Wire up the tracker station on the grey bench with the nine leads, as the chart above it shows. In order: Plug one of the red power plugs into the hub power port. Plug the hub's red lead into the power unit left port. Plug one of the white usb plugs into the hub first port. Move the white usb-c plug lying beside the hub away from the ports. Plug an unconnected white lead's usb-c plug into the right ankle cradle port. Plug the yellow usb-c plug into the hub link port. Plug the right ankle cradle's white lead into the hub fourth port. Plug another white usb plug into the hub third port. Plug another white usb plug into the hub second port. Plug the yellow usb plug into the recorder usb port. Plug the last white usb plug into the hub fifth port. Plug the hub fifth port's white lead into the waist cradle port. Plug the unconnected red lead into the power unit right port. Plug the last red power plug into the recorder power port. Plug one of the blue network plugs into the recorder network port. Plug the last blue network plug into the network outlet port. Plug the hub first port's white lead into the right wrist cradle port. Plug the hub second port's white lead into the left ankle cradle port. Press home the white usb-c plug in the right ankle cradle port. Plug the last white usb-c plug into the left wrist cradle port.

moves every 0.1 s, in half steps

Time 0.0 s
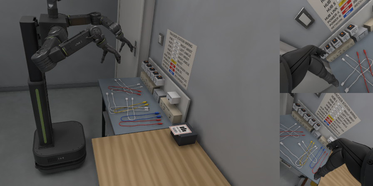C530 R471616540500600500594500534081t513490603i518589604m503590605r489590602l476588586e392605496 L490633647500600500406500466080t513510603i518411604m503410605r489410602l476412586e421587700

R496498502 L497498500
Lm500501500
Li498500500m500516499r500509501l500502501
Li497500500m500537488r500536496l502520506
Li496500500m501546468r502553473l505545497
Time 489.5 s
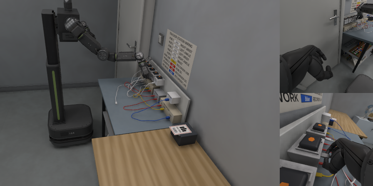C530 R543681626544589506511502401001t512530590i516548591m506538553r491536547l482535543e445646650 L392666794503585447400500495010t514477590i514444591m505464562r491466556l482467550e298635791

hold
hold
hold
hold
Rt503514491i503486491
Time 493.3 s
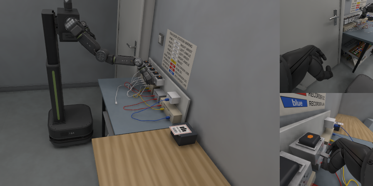C530 R548681608551585514526500403003t514527590i515550591m505537562r491533556l482533550e445643638 L392666794503585447400500495010t514477590i514444591m505464562r491466556l482467550e298635791

Rt503518489i504481488m500500497l501500498
Rt503519488i502481486r500500497
R498498503500498500500t503520488i499479485m500500497l501500498
Rt504521488i503479485r500500498l501500498
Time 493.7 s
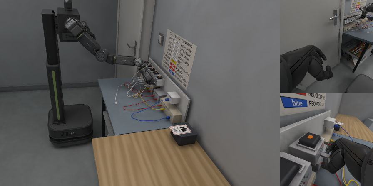C530 R549681608551585514526500403001t514529589i516549591m505537559r491533553l482533548e445643638 L392666794503585447400500495010t514477590i514444591m505464562r491466556l482467550e298635791

R498498499m500500497r500500498
R500498500t504520487i505479484r500500498l500500498
R503496500500502500500m500500498r500500498
R506496502500506500500t504521486m500500498r500500498l500500498
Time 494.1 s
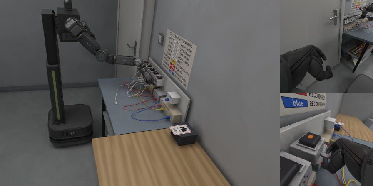C530 R549681608551585514527500404001t514529590i515548592m505537556r492533550l482533545e445643638 L392666794503585447400500495010t514477590i514444591m505464562r491466556l482467550e298635791

hold
R505496504m500501498r500501498l500501499
hold
R503496502
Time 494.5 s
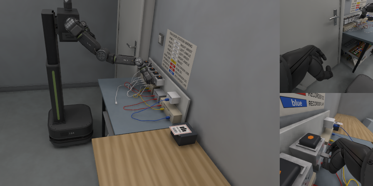C530 R549681608551585513524500403001t512529590i515548592m505538553r492534548l482534544e446641638 L392666794503585447400500495010t514477590i514444591m505464562r491466556l482467550e298635791

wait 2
R503494502499502502500t506522485i505479483r500501499l500501499
R503492502t507523484i506478482
R505492504500504503500t507523483r500501499
R506492505499504502500r500501499
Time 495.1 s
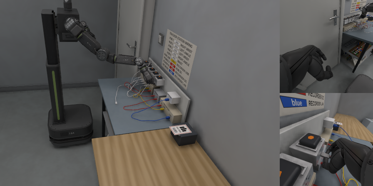C530 R549681608551585512523500403001t513529590i515548592m505538553r492535547l482535543e447641639 L392666794503585447400500495010t514477590i514444591m505464562r491466556l482467550e298635791

R509492504500506500500
R509494504500506500500
hold
hold
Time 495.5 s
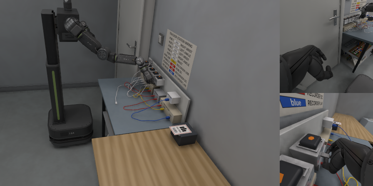C530 R549681608550586511521500402001t512530590i515548592m505538553r492536547l482535543e448639639 L392665794503585447400500495010t514477590i514444591m505464562r491466556l482467550e298635791

hold
hold
R503494502t506518488i504482487 L497514508500492500500t500502500i500498500
R499494502t502507497i501493497 L492528514502484501500
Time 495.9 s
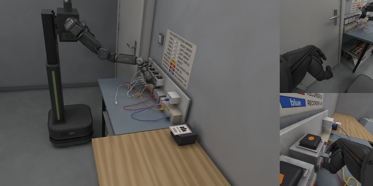C530 R549681608550586511520500402001t512529590i515548592m505538553r492536547l482535543e448639639 L392666794504585447400500493012t514478590i514443591m505464562r491466556l482467550e298635791

R497494500t500499500i500500501 L486550525503466500500e480524443
Rt500499500i500501500 L479564532504448501500e482546407
Rt501498500i500501500 L476572535504434501500e482552387
Rt501498500i500501499 L474574535506428502500e487550380
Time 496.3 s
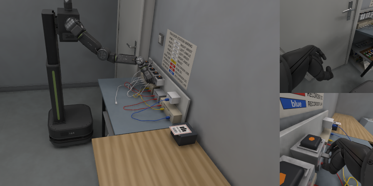C530 R549680608550586511520500402004t512528590i515551593m505538553r492536547l482535543e447640639 L390674799514586450404500472013t514479590i514442591m505464562r491466556l482467550e296640780

R499492502t501494500i500505499m500500501r500499501l500500501 L474578535506426502500
R499484502t501495500i499506498m500499505r500498503 L474578535506430502500
R484466495500496500500i499505499m500500505r500499505l500498504 L478568533503442502500
R458448489500490500500t502499501i500502500m500500505l500499503 L482554524503458502500
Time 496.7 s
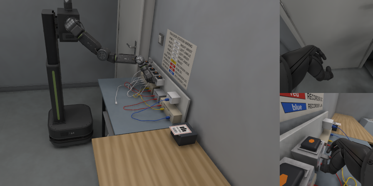C530 R548678608550586511521500402012t513522590i514557591m505537558r492534551l482534545e447641639 L387687805531587461422500437013t514479590i514442591m505464562r491466556l482467550e295646764

R422444484500476500500m500500504r500500502l501499505 L488536516
R392446487500462500500m500499504r500500503e396588449
R373458502500448497500i500499500l501499502
R366470522500438497500l500500501
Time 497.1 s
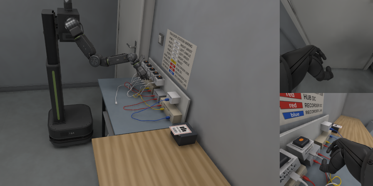C530 R533670606548585520538500408012t514522591i515556591m505536562r492534554l482533549e434653633 L386691806533587465427500431013t514479590i514442591m505464562r491466556l482467550e296648759

R367480538500430500500r500500502l500500501 L497500500500498500500
R369486544500426500500
R372490547500424500500e376526432
R376492549500422500500e372502407
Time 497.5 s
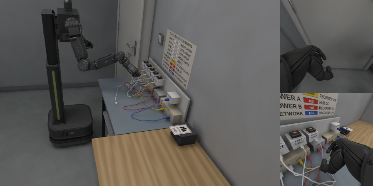C530 R513668613538585536570499428011t514522591i515556591m505536562r492534555l482533550e414662625 L386691806533587465428500431013t514479590i514442591m505464562r491466556l482467550e296648759

R378492549501420498500e374476385
R380494550502418501500e382462391
R380494550503418502500e396462412
R380494553503418502500e405454424
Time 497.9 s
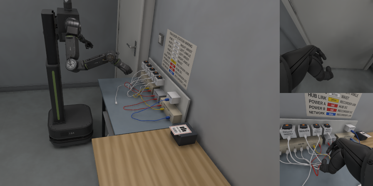C530 R494668621520586548593499462011t514522591i515556591m505536562r492534555l482533550e396658609 L385691806533587465428500431013t514479590i514442591m505464562r491466556l482467550e297648759

R382494551503420500500e413450430
R382492551503420500500e421448438
R379494552503422500500e427440440
R378494553503422502500e436442449
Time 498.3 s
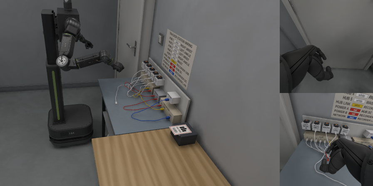C530 R475667629499586552600499503011t514522591i515556591m505536562r492534555l482533550e382651600 L385691806533587465428500431013t514479590i514442591m505464562r491466556l482467550e297648759

R375494554503426502500e437436450
R374494555503428502500e442442461
R371494556502434501500e440436463
R374494555502440501500e442446474
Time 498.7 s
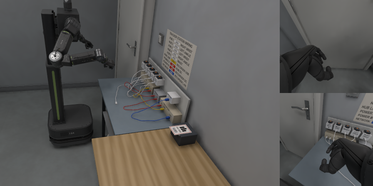C530 R458666636482585549594499535011t514522591i515556591m505536562r492534555l482533550e373642593 L385691806533587465428500431013t514479590i514442591m505464562r491466556l482467550e297648759

R391494548503454502500
R415494536503468502500
R449496522503480502500
R474500511502490501500
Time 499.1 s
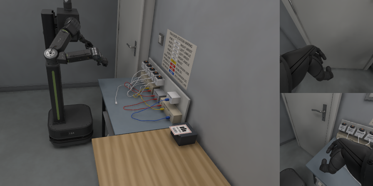C530 R443666642472585545585499553011t514522591i515556591m505536562r492534555l482533550e365638592 L385691806533587465428500431013t514479590i514442591m505464562r491466556l482467550e297648759

R491500506
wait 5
R502500501 L500500503
hold
hold
